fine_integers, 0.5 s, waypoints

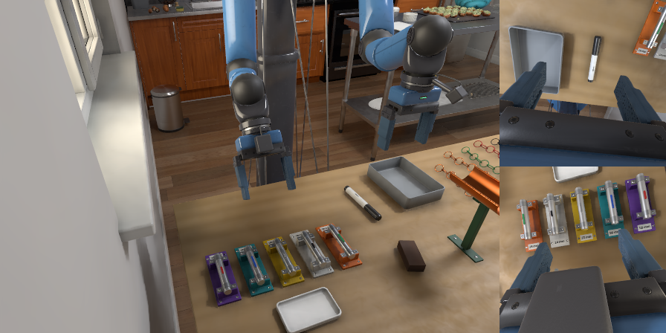R 523 -332 986, 61 -6 -79, -9 -100 0, 94. L 564 -16 1053, 5 -6 -100, -7 -100 5, 94. Camera 1049 -581 1442, -77 30 -56, 38 92 -3
52342,-33206,98644,29433,-1410,10050,9400,56372,-1574,105253,30838,-1098,848,9400

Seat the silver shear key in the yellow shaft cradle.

done
